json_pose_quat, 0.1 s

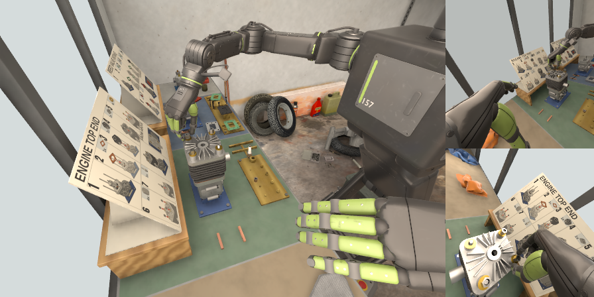R 575 -193 259, -1 0 -100, 84 54 -1, 11, tips 15 29 124, 15 65 126, 6 44 74, -10 41 66, -21 39 59. L 411 231 358, 4 -51 -86, -88 38 -27, 96, tips 7 30 114, 22 -117 119, 4 -118 124, -14 -119 117, -38 -123 85. Base. Camera 610 320 623, -20 -73 -65, -95 30 -4
{"right": {"position": [0.575, -0.193, 0.259], "rotation": [0.003, -0.480, -0.877, 0.003], "gripper": 0.011, "thumb": [0.015, 0.029, 0.124], "index": [0.015, 0.065, 0.126], "middle": [0.006, 0.044, 0.074], "ring": [-0.010, 0.041, 0.066], "little": [-0.021, 0.039, 0.059]}, "left": {"position": [0.411, 0.231, 0.358], "rotation": [0.120, 0.503, -0.823, 0.235], "gripper": 0.096, "thumb": [0.007, 0.030, 0.114], "index": [0.022, -0.117, 0.119], "middle": [0.004, -0.118, 0.124], "ring": [-0.014, -0.119, 0.117], "little": [-0.038, -0.123, 0.085]}, "base": [0.000, 0.000, 0.000]}

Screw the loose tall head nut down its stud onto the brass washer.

{"right": {"position": [0.576, -0.192, 0.258], "rotation": [0.003, -0.391, -0.921, 0.004], "gripper": 0.010, "index": [0.015, 0.064, 0.125]}, "left": {"thumb": [0.008, 0.030, 0.114], "ring": [-0.014, -0.120, 0.117], "little": [-0.037, -0.124, 0.085]}}
